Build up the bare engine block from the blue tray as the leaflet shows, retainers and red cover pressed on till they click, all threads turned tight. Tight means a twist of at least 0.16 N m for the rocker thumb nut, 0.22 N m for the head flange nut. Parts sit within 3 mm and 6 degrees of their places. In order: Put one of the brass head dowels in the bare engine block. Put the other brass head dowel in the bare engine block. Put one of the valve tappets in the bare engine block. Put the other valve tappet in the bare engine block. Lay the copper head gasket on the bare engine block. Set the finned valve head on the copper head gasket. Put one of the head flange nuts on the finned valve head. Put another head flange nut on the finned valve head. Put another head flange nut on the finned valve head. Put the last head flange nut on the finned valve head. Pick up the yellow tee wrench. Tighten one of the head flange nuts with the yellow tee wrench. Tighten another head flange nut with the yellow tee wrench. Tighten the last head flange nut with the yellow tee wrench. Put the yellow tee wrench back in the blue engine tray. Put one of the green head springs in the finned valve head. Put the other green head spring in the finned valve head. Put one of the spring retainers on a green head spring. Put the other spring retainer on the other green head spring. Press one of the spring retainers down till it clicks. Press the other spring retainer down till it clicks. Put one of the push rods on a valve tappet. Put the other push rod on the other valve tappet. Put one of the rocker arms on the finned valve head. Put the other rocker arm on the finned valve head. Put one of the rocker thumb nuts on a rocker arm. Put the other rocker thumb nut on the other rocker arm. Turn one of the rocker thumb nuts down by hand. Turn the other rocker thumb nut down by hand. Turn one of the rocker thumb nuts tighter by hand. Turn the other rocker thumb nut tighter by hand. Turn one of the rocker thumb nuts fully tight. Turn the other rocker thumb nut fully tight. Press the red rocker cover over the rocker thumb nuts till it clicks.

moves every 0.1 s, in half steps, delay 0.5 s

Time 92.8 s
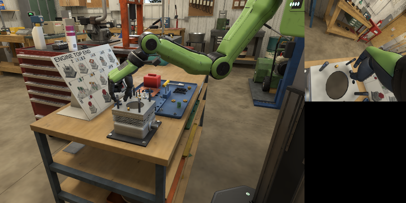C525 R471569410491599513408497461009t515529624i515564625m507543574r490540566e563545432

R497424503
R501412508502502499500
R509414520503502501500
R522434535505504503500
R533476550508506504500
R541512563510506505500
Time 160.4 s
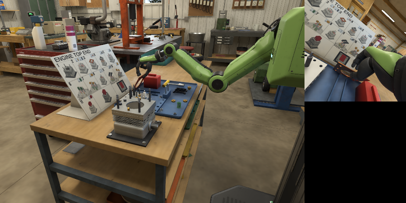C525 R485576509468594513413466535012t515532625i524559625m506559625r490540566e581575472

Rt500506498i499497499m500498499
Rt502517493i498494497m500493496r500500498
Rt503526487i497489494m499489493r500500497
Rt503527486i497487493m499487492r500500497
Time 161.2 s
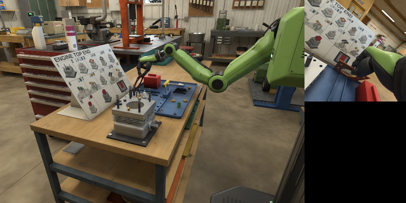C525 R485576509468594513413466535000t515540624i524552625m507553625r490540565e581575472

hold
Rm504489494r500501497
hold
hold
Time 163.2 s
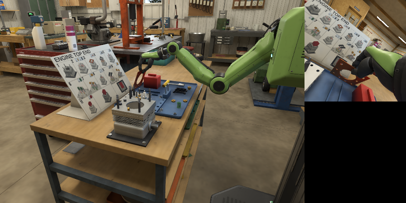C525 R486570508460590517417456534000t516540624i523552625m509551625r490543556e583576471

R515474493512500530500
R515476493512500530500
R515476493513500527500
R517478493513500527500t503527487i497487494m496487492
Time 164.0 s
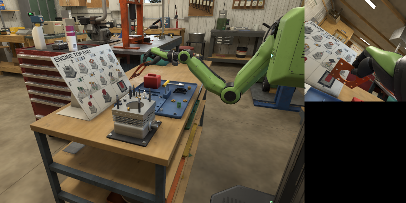C525 R491558506429564530441423525000t516541624i523552626m509551625r490543556e596587465

R515482493511502528500
R515482493512502530500
R513482494512502530500
R513482496511502528500
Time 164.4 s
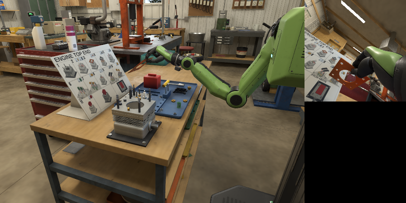C525 R494553505418544535459410517000t516541624i523552626m509551625r490543556e602591462

R513482496511502528500
R513482496511500528500t502527488m496486492
R511484494510500526500
R509488495509500520500
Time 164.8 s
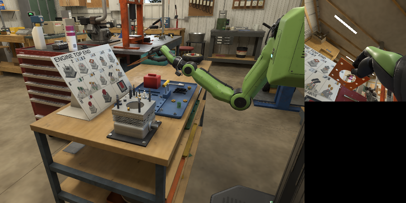C525 R497548504410520539482402509000t516541624i523552626m509551625r490543556e607593460

R506490498507500515500
R504494499
R502496499501500504500
hold
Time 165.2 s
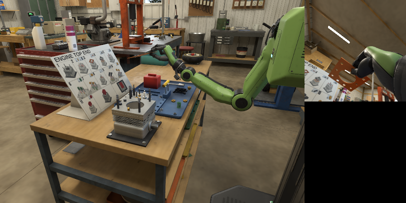C525 R500544503408501540499400502000t516541624i523553626m508551625r490543556e608593460

hold
hold
R516500497503502501500
R536500495507502502500
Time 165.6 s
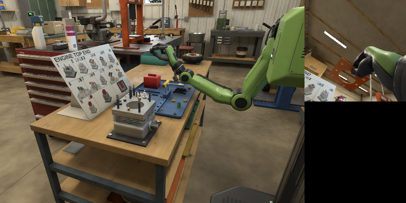C525 R501542502409491540508400498000t516541624i523553626m507552625r490543556e607593460

R554500491509502503500
R561498489509502503500
R565498486511502503500
R564496484511502503500
R561494481511502503500
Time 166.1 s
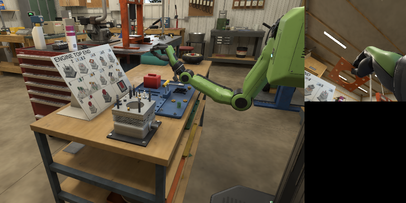C525 R503542502409490540509400497000t516541624i523553626m507552625r490543556e610594460

R558492479510500505500
R546492481508500504500
R533494485507500502500
R517496493
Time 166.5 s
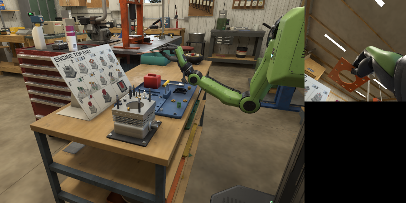C525 R515542500410486541511401490000t516541624i523553626m507552625r490543556e619597459

R506498498t502525488
hold
hold
B500500501
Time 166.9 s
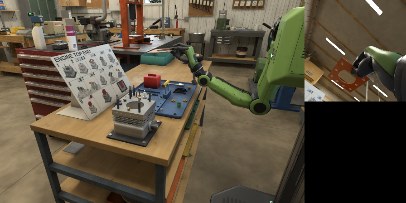C525 R527540496410482540512402483000t516541624i523553626m507552625r490543556e631598459

B500500506
B500500512
B500500520
B500500526
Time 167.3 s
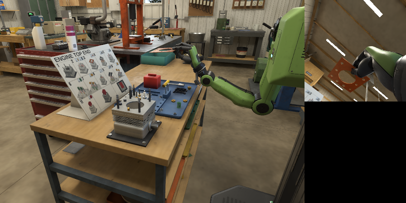C525 R529540495410481540513403482000t516541624i523553626m507552625r490543556e633598459

B500500532
B500500538
B500500544
B500500550
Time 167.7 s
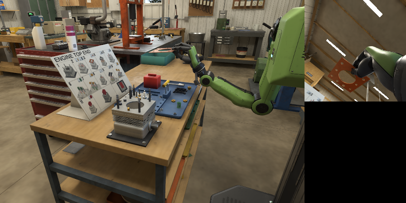C525 R528540493410481539513403482000t516541624i523553626m507552625r490543556e632598459

B500500555
B500500560
B500500564
Rt501525488 B500500568
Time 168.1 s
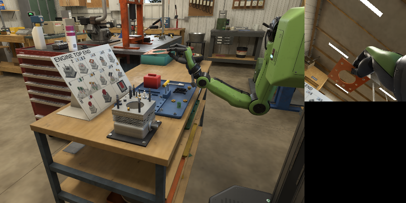C525 R520540483407481530515403483000t516541624i523553626m507552625r490543556e627598459

B500500572
B500500576
B500500579
B500500582
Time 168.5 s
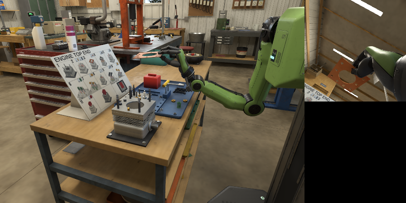C525 R509540464403481515517403486000t516541624i523553626m507552625r490543556e619598456

R500498500498498501500 B500500584
B500500585
R500500500500500500500 B500500586
B500500587
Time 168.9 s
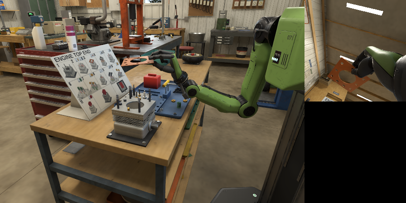C525 R499540435402481494520403490000t515541624i523553626m507552625r490543556e608598452

B500500587
B500500586
B500500586
B500500584
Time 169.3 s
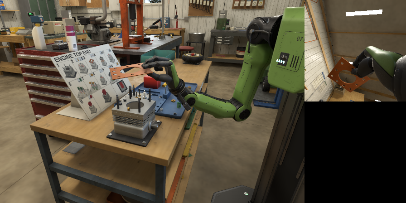C525 R496540401407481470522402496000t515541624i523553626m507552625r490543556e597598443

B500500583
B500500579
B500500577
B500500574
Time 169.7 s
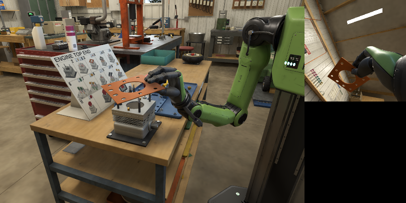C525 R502540361419481444522402502000t515541624i523553626m507552625r490543556e587598429

Rt501524489 B500500570
B500500565
B500500560
B500500556
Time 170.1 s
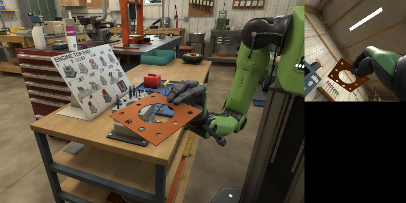C525 R515540333433481428521402506000t515541624i523553626m507552625r490543556e583598420

B500500550
B500500545
B500500539
B500500533
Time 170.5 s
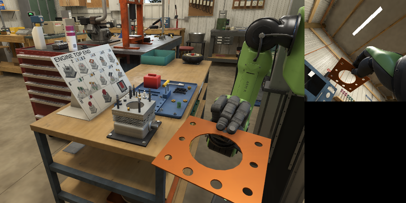C525 R534540307451481415519402511000t515541624i523553626m507552625r490543556e581598406

B500500527
B500500521
B500500514
R501498502 B500500507
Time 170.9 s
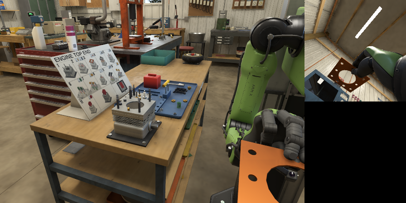C525 R548540295463481409518402513000t515541624i523553626m507552625r490543556e581598400

B502500502
B510500500
B520500499
B531500499
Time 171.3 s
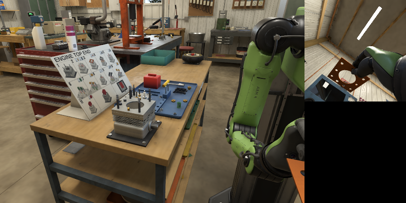C525 R558540288471481406516402515000t515541624i523553626m507552625r490543556e582598395

B541500499
B550500499
B557500499
B562500499
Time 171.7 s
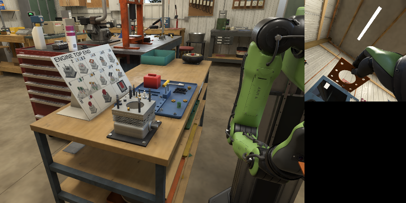C525 R559539286472481406516403515000t515541624i523553626m507552625r490543556e581598393

B566500499
B568500499
B568500499
R500500500t500524489m498485491 B567500499
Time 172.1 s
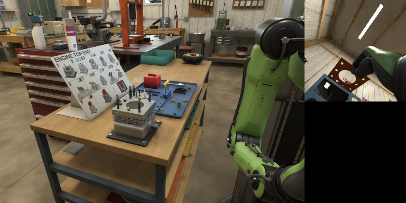C525 R553540267472481406516402515000t515541624i523553626m507552625r490543556e575598372

B564500500
B558500500
Rm499486492 B551500500
B543500499
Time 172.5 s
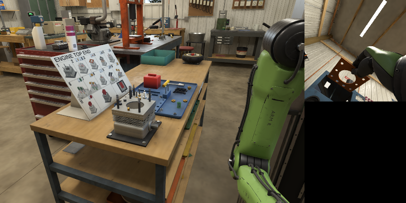C525 R546540243471481406516402515000t515541624i523553626m507552625r490543556e569598351

B534500499
B523500500
B512500500
B504500498
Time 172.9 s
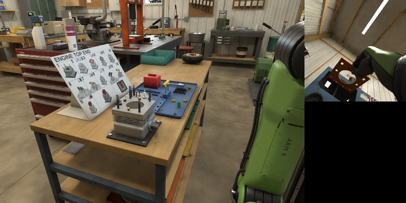C525 R537540214471481406516402515000t515541624i523553626m506552625r490543556e560598320

B500500494
B499500488
B499500480
B500500473
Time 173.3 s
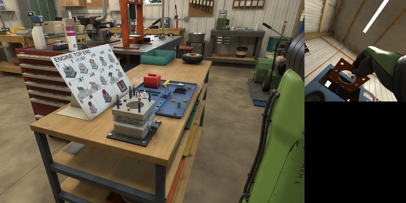C525 R533540202471481406516402515000t515541624i523553626m506552625r490543556e557598310

B500500467
B500500461
B500500455
B500500449
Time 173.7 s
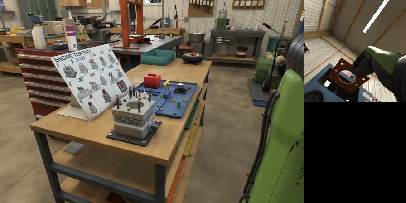C525 R531540203470481407517402515000t515541624i523553626m506552625r490543556e556598311

B500500444
Rt500523490 B500500439
B500500435
B500500430
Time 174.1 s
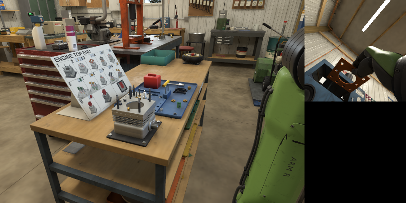C525 R521540211461481410518402513000t515541624i523553626m506552625r490543556e556598316

B500500426
R501500502501502502500 B500500423
B500500420
B500500417
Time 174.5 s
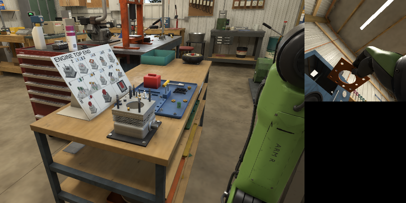C525 R504540228447481418520402510000t515541624i523553626m506552625r490543556e556598325

R502498499 B500500416
B500500415
B500500413
B500500413
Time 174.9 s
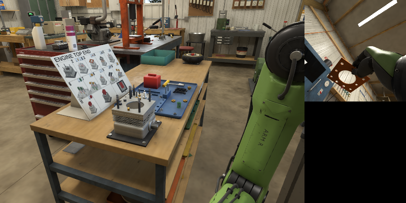C525 R487540253430481431522403505000t515541624i523553626m506552625r490543556e559598337

B500500414
B500500414
B500500416
B500500417
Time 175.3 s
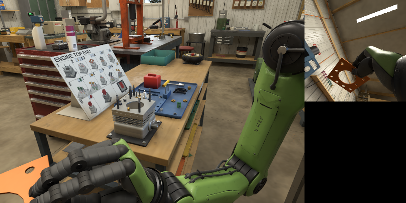C525 R474540290413481454522403498000t515541624i523553626m506552625r490543556e567598352

B500500420
B500500423
B500500427
B500500430
